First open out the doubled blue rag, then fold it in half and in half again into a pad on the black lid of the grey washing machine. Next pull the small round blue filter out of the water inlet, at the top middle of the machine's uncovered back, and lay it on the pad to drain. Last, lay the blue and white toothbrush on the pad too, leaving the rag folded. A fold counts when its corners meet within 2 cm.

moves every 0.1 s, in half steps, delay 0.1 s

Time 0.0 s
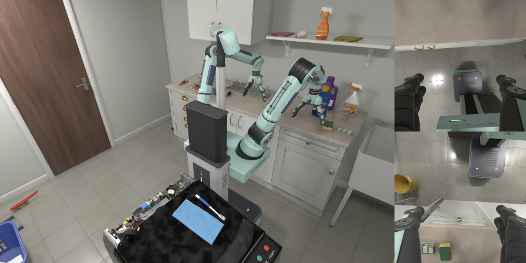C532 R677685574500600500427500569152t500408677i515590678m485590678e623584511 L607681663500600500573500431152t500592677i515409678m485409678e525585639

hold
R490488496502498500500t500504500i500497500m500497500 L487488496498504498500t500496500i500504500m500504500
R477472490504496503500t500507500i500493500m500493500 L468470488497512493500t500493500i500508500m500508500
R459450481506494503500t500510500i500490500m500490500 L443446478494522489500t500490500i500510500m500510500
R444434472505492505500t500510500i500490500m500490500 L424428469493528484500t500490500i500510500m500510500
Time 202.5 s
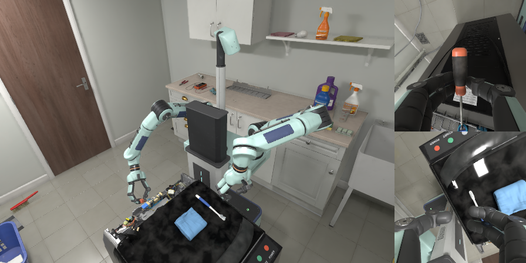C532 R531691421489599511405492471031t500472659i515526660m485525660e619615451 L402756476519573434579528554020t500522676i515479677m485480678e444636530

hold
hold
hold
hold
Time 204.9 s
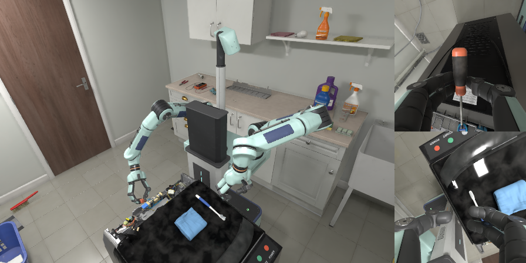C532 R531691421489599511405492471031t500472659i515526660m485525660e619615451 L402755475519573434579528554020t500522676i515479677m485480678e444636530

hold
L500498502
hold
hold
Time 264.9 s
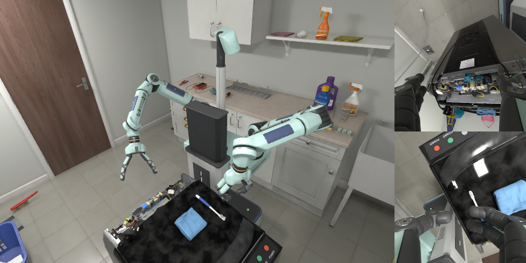C532 R531691421489599511405492471031t500472659i515526660m485525660e619615451 L407709482510581443589518541152t500592677i515410678m485410679e421619602

Le481530515
Le481532515
Le482534513
Le482536513
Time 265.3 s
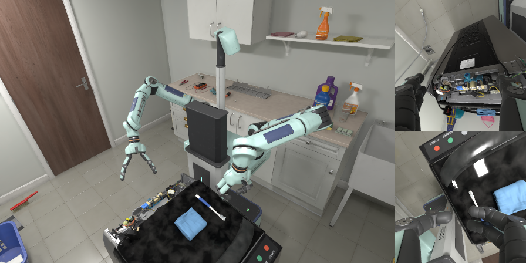C532 R531690421489599511405492471031t500472659i515526660m485525660e619615451 L407709482510581443589518541152t500592677i515410678m485410679e417626605

Le480540513
Le480542513
Le482540511
Le482544509
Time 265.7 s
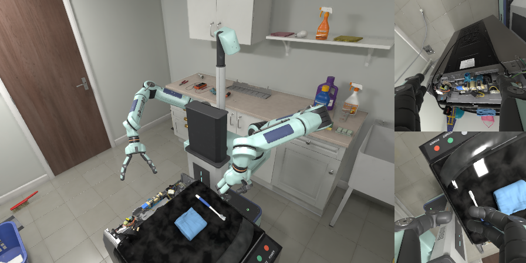C532 R531690421489599511405492471031t500472659i515526660m485525660e619615451 L407709482510581443589518541152t500592677i515410678m485410678e412634608

Le482546509
Le481554507
Le483552505
Le485550504
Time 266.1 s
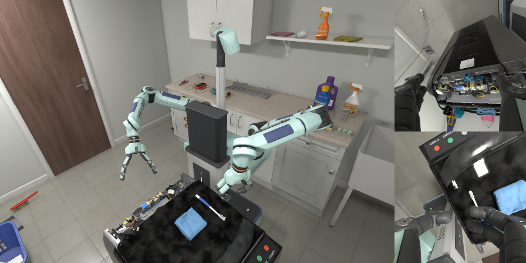C532 R531690421489599511405492471031t500472659i515526660m485525660e619615451 L407709482510581443589518541152t500592677i515410678m485410678e409644610

Le486554502
L500498500t500499500m500501500e486554498
L506482511499494504500t500495500i500504500m500504500e497516508
L514462525500484512500t500492500i500507500m500507500
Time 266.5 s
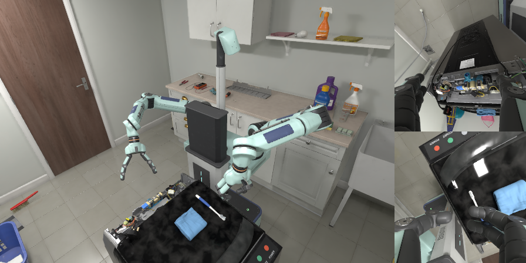C532 R531690421489599511405492471031t500472659i515526660m485525660e619615451 L407708482510581443589518541152t500592677i515410678m485410679e405655610

L527432541500474522500t500490499i500510499m500509499
L537410555501464529500t500490499i500510499m500510499
L542400564503460531500t500491499i500510499m500510499
L541398566503458531500t500493500i500510500m500510500e529446546
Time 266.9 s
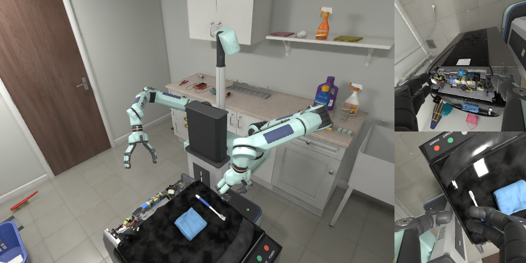C532 R531691421489599511405492471031t500472659i515526660m485525660e619615451 L413693492508583444574532559133t500579676i515423678m485423678e408647617

L542398564503458531500t500494500i500510500m500510500e529452544
L542398564503458531500t500494500i500511500m500511500e529458542
L543398566503458531500t500493500i500511500m500511500
L543398566503458531500t500492500i500511500m500511500
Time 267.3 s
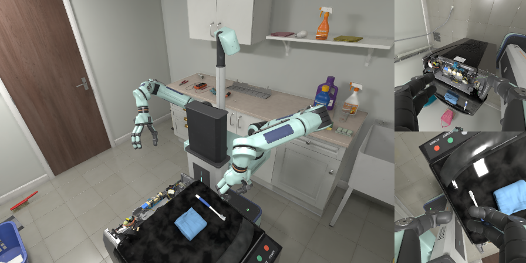C532 R531691421489599511405492471031t500472659i515526660m485525660e619615451 L421671506504585447544546577112t500571676i515436678m485436678e415636627

L542398564503458531500t500492500i500511500m500512500
L542398564501458531500t500492500i500512500m500512500
L543398566501458531500t500492500i500512500m500512500e526474527
L545402569503458531500t500491500i500512500m500511500e525476523
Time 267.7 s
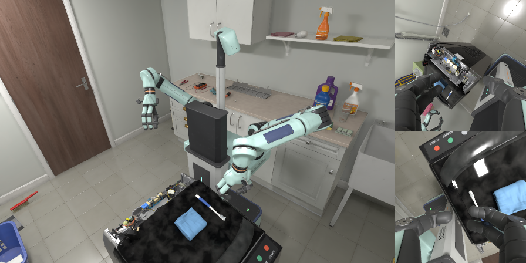C532 R531691421489599511405492471031t500472659i515526660m485525660e619615451 L430650520500585448508552585089t500561676i515449678m485450678e422628635

L549408569503456531500t500491500i500512500m500511500
L555414570501456529500t500491500i500512500m500512500
L560422575502456525500t500490500i500511500m500512500
L567430581502454523500t500489500i500505500m500505500
